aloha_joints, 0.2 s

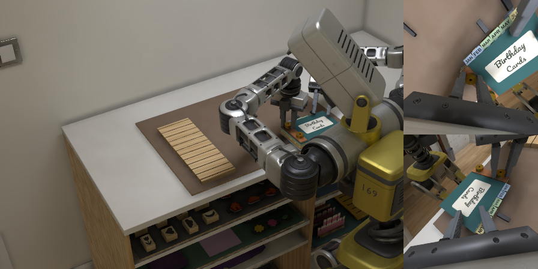R joints 89 67 -99 91 -39 90 -103, 363 -254 55, -42 67 -61, 85 53 0, 37. L joints 92 -8 -86 77 91 -94 -165, 391 -121 59, 0 0 -100, -94 -35 0, 23. Torso joints 304. Base. Camera -652 1076 1172, 63 -50 -59, -65 -76 -5
[1.598, -0.132, -1.501, 1.337, 1.580, -1.638, -2.883, 0.21, 1.558, 1.177, -1.733, 1.590, -0.683, 1.579, -1.797, 0.33, 0.304, 0.000, 0.000, 0.000]

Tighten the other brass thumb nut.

[1.599, -0.136, -1.503, 1.331, 1.580, -1.641, -2.885, 0.35, 1.557, 1.177, -1.735, 1.592, -0.690, 1.573, -1.795, 0.33, 0.304, 0.000, 0.000, 0.000]
